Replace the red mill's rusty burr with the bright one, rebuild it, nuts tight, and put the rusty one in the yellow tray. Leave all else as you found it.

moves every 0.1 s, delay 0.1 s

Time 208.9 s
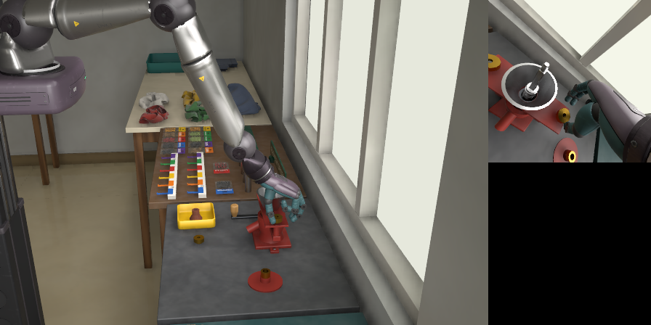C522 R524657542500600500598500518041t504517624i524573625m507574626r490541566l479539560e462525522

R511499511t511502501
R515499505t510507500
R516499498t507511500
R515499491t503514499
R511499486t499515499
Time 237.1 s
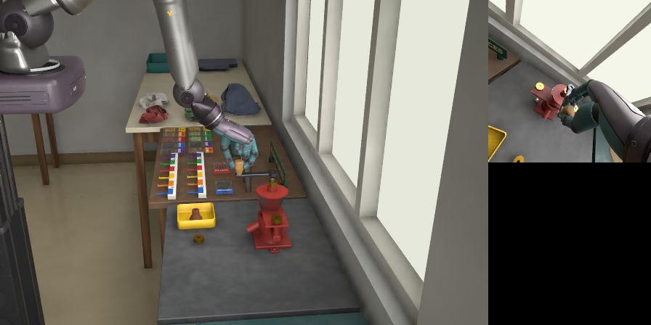C522 R496628560505600504599495510015t515529624i525559626m506561625r490543556l478542550e453492542

hold
R499504500
R498510500e506511495
R497513500501500496500e509517493
R496513499501500492500
R495511499501500489500
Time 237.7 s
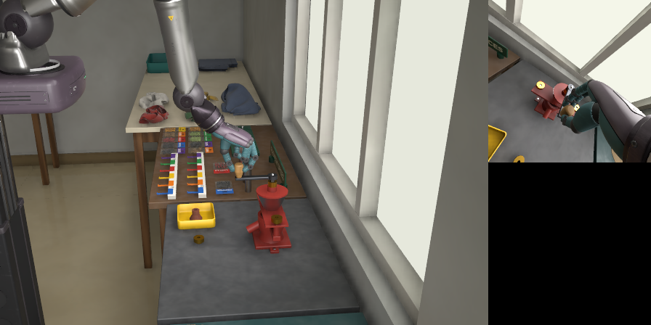C522 R496631560506600504599494510015t515529624i525559626m506561625r490543556l478542550e455495540

R495510499501500490500t501511497i498493497m500495498
R496507499501500493500t500504499i499498499m500498499
R497505499t500499500i500501500m500501500
Rt500497500i500503500m500503500
Rt500495500i500505500m500505500
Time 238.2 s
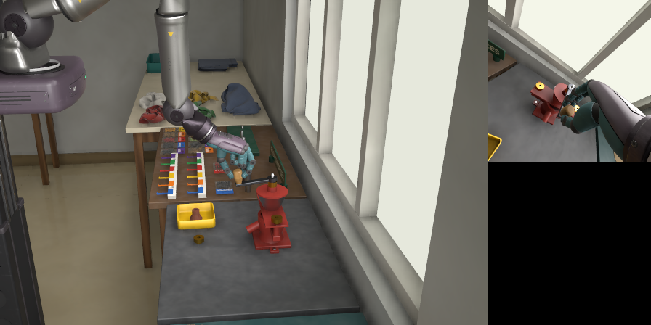C522 R495635560517598505598482510017t515528624i524560626m506562625r490543556l478542550e458502539

Rt500490500i501515499m500512500r500498504l500498504
Rt500494500i499512500m500509500l501497504
Rt500498500i499508500r500498507l500499504
Ri499501500m500501500r500500504l500500502
R499494500t500501500m500501500r500500503l500500502
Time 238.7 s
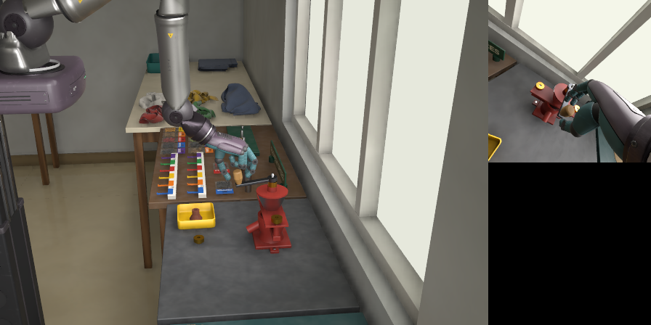C522 R495635560517598506598482510038t515520624i524573626m506573625r490541560l478540554e458503539

R499484500t500499500r500500502
R497475500t500499500r500500502l500500502
R495470499r500500502
R484475498r500500502l500500502
R470486497500501501500
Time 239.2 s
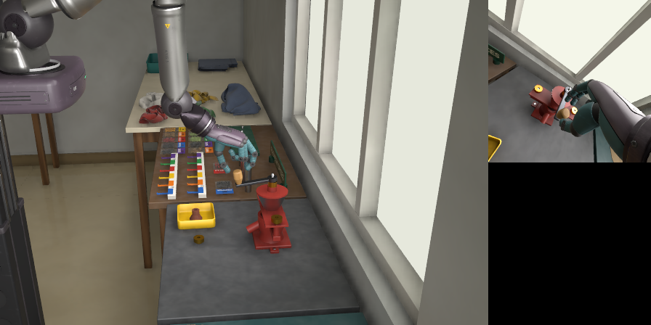C522 R494629560518598506598482510038t515520624i524573625m506574625r490541564l478540557e455496539

R456502497499503503500r500499501l501500501
R448519496499505504500l501500501
R448534497499507506500
R453546497499507506500
R462555498499508507500l500499501
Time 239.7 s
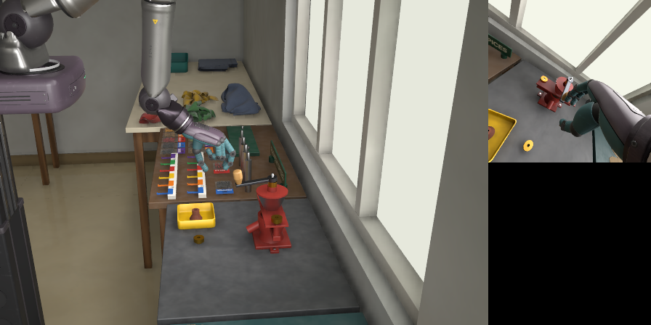C522 R478631559514599504599486505038t515520624i524573625m506574625r490540566l479540559e456498541

R471561498498508507500
R480565499498508507500e516566507
R489567500499507506500
R497567500499506505500
R503563501499505504500
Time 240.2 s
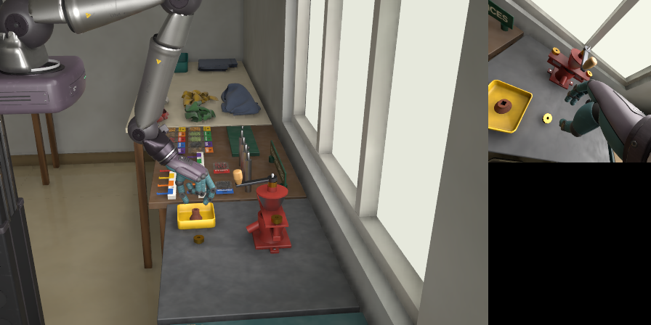C522 R467656558504600501600496494038t515520624i524573625m506574625r490540566l478539560e464523544

R505552501499503503500
R504538501
R502523500
R500511499
hold
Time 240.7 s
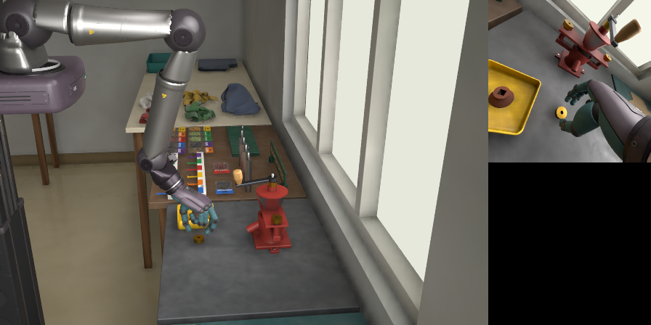C522 R468676559500600500599500490038t515520624i524573625m506574625r490540566l478539560e465542546

hold
hold
R500506499
R500512500t500505500i500495500m500495500
R499515500500501500500
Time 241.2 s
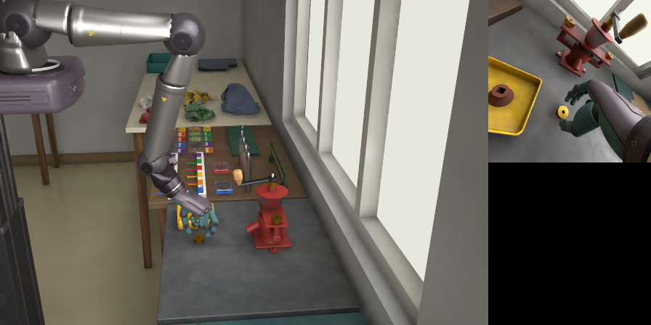C522 R468678559500600500599500490038t515520624i524573625m506574625r490540566l478539560e464543546

R499513500i500495500m500495500
R499509499t500504500i500494500m500495500
Rt500504500i500495500m500495500
Rt500501500i500494500m500495500
Ri500498500m500499500
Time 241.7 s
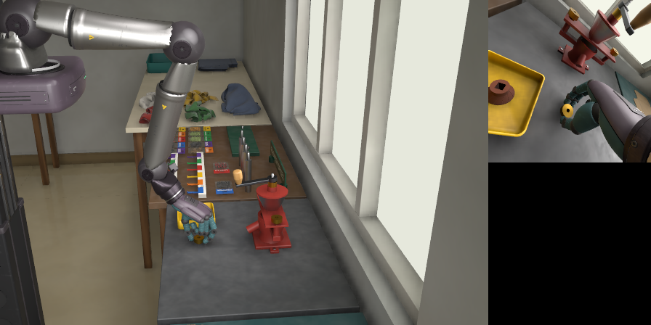C522 R468683559500600500599500489025t515525625i524565626m506566626r490540566l478539560e464548547

Rt500506499i499497499m500498499r500500499l500500499
Rt501511497i499496498m500497498r500500497l501500497
R499495500t501513497i499494498m500495498
R499485499r500500497l501501497
R500473500i499493498m499494498r500500497l501501497
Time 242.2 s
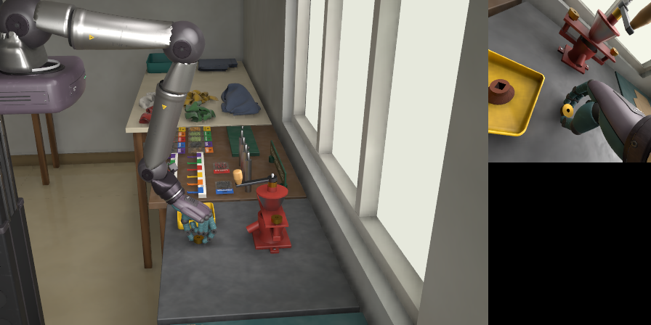C522 R468682559500600500599500489023t515526624i524564625m507565625r490540563l479539557e464548547

R499462499r500500497
R499455499r500500497l500500498
R499451499r500500497l500500498
R499448500
R499444500501499500500t501512497r500501498l500501498
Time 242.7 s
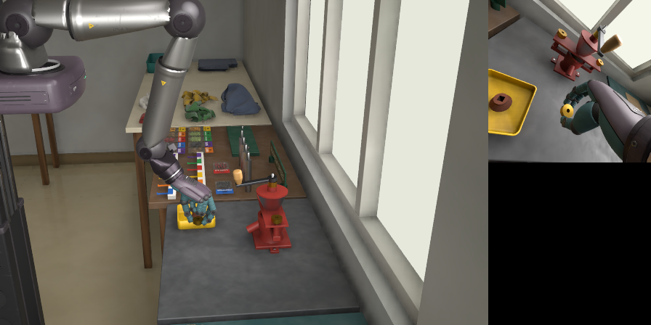C522 R468666559500600500599500489023t515526624i524564625m506565625r490540559l479540553e465533547

R501439499500498500500e489438493
R504435499500496500500e484430491
R511434499500495500500r499501499l500501499e477427493
R521436500500494500500
R534444501500493500500
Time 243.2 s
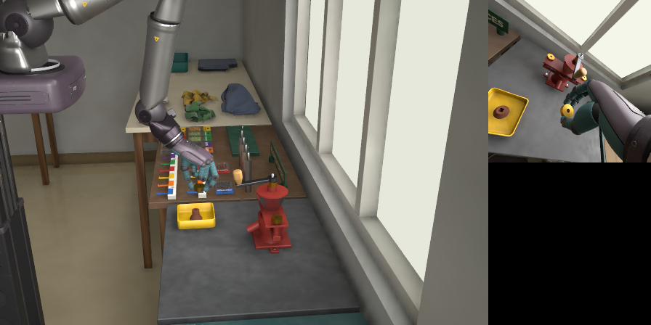C522 R470640559500600500600500493023t515526624i524564625m506565625r490541557l478541552e460507544

R547454502500493500500r500501499
R558467503500492500500
R564478503500493500500
R567489504500493500500
R569497504500494500500
